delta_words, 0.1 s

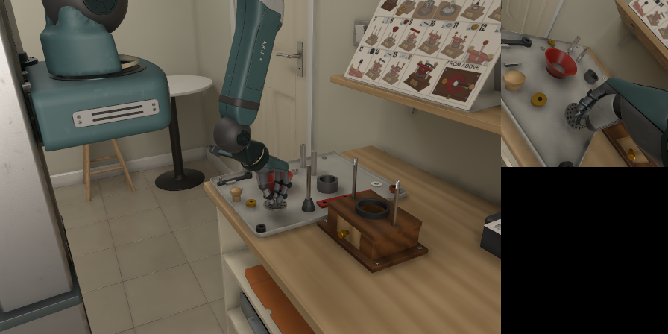R 38 471 881, 5 100 4, 76 -6 64, 3, tips 16 38 124, 24 58 125, 6 54 125. Base. Camera 525, -2 40 92, 100 4 0

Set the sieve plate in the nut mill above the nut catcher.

R right 34 up 27 near 28 cw 6 close 3t500506498i499495498m500498499 B500500500
